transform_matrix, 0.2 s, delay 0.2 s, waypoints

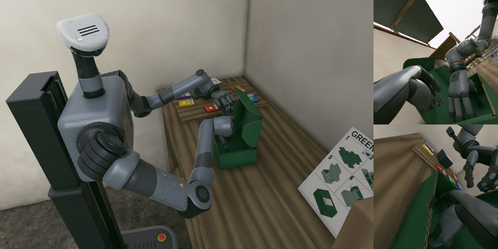R 524 163 841, 20 1 -98, 24 97 6, 76, tips 17 1 124, 28 94 125, 6 94 125, -17 95 121. L 548 235 962, 27 -70 -67, -23 63 -74, 10, tips 17 -33 123, 25 -60 125, 6 -60 125, -14 -62 121. Base. Camera 249 -738 1613, 8 82 -57, 99 -15 -6
right matrix: -0.952 0.236 0.196 0.524 0.243 0.970 0.013 0.163 -0.187 0.060 -0.981 0.841; gripper: 0.076; thumb: 0.017 0.001 0.124; index: 0.028 0.094 0.125; middle: 0.006 0.094 0.125; ring: -0.017 0.095 0.121
left matrix: -0.936 -0.228 0.267 0.548 -0.351 0.627 -0.695 0.235 -0.009 -0.745 -0.667 0.962; gripper: 0.010; thumb: 0.017 -0.033 0.123; index: 0.025 -0.060 0.125; middle: 0.006 -0.060 0.125; ring: -0.014 -0.062 0.121
base: 0.000 0.000 0.000

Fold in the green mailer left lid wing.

right matrix: -0.952 0.237 0.194 0.527 0.246 0.969 0.027 0.160 -0.181 0.074 -0.981 0.832; gripper: 0.079; thumb: 0.018 -0.002 0.124; index: 0.028 0.093 0.125; ring: -0.017 0.095 0.120
left matrix: -0.924 -0.253 0.289 0.542 -0.384 0.618 -0.686 0.288 -0.005 -0.744 -0.668 0.975; thumb: 0.016 -0.033 0.124; index: 0.024 -0.060 0.125; ring: -0.014 -0.061 0.121
